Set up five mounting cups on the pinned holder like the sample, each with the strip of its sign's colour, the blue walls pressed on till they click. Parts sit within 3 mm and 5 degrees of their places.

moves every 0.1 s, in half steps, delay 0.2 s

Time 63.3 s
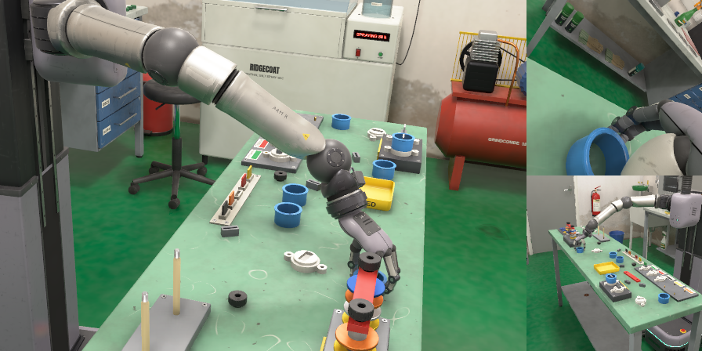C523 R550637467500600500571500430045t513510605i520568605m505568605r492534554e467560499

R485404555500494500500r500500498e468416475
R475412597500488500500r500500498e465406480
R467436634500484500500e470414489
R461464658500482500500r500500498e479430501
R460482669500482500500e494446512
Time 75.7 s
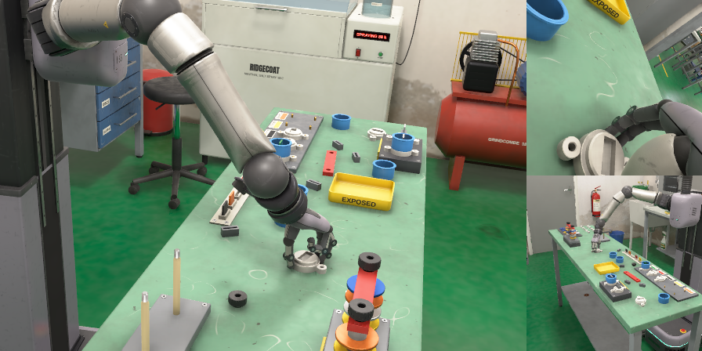C523 R526640485500600500588500547043t513512604i520568605m505568605r492534551e460543493

Rr500500498
Rt501513499m500492499r500501498
R499494502t501514498
R499478502t501517497i499492499m500491498
R498454508t501518497r500501499
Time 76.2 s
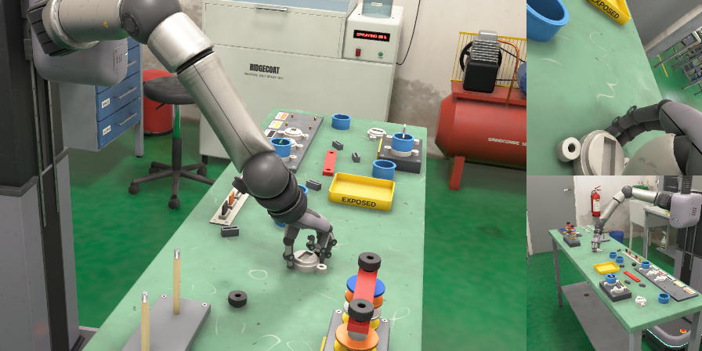C523 R526640485500600500588500547044t512511604i520568605m505568605r492534548e460543493

R496422525500498500500m500491498
R491400552500494500500
R483406590500488500500
R475428627500482500500
R471458652500478500500
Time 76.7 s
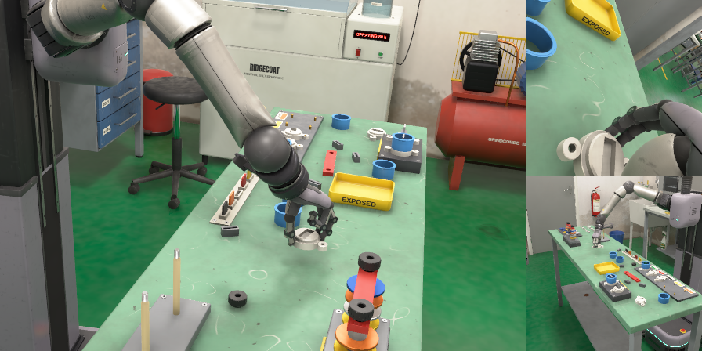C523 R525629490500600500587500549044t512511604i520568605m505568605r492535547e458534495

R468478666500476500500
R467492672500476500500
R466496674500476500500
R466498674500476500500
R466498674501476503500
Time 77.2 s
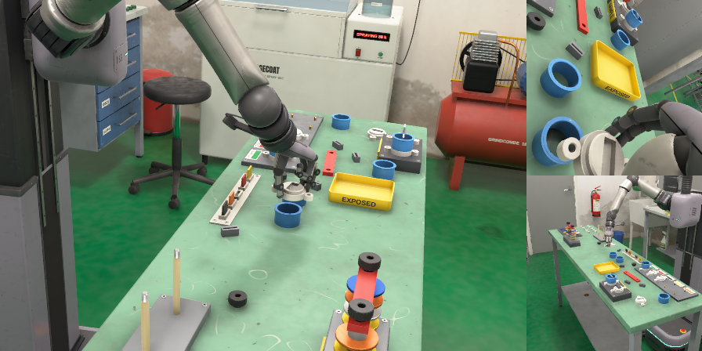C523 R520622519501600500579500561044t512512604i520568605m505568605r492535547e456521502

R467498668501476503500
R471498656502478501500
R476498629500482500500
R480500600500486500500
R487498561
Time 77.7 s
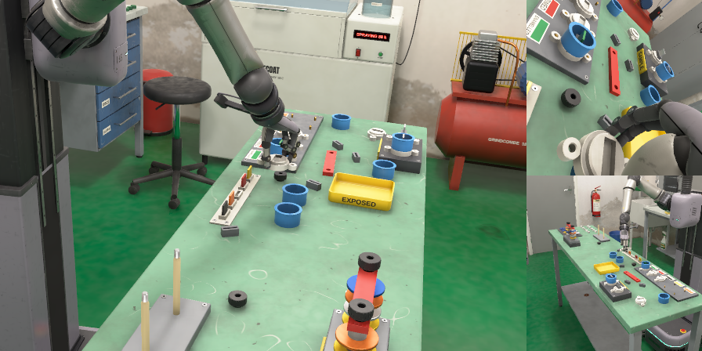C523 R514622552500600500569500572043t512512604i520568605m505568605r492535547e460519509

hold
hold
hold
hold
hold
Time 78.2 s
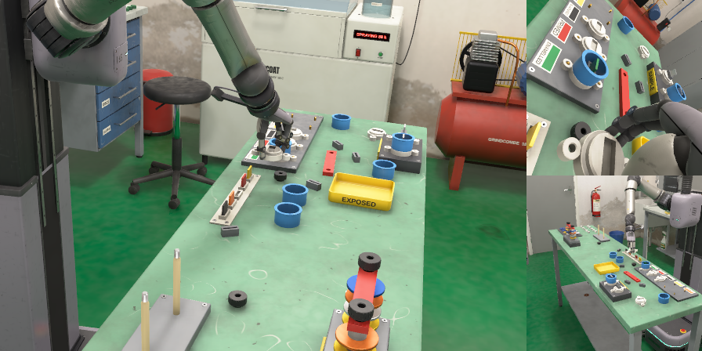C523 R512622562500600500565500576043t512512604i520568605m505568605r492535547e463521512

B500505500
B501514499
B502525498
B503535498
B504543498
B504551497
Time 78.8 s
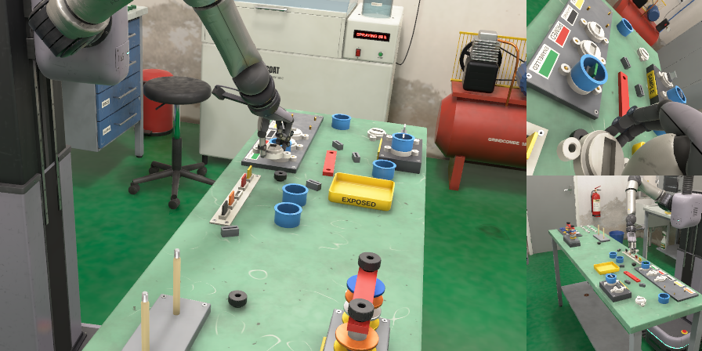C523 R513622566500600500566500575043t512512604i520568605m505568605r492535547e464521517

B505557496
Rt500518497m501491498r499501500 B505562496
R500498504 B506566496
B506569496
B506569496
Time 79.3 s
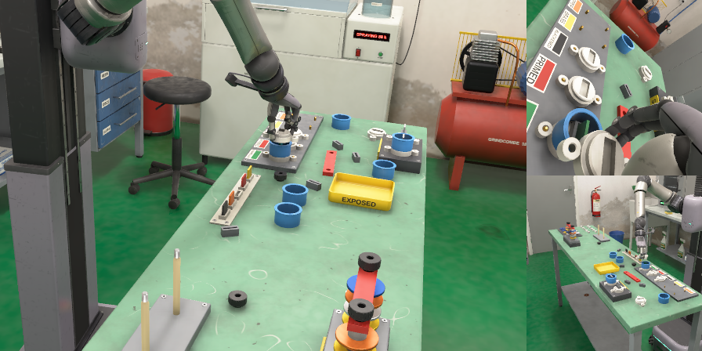C523 R519622592500600500566500575043t512512604i520568605m505568605r492536547e469521543

B506568497
B506565497
B505561496
B505556496
B504550497
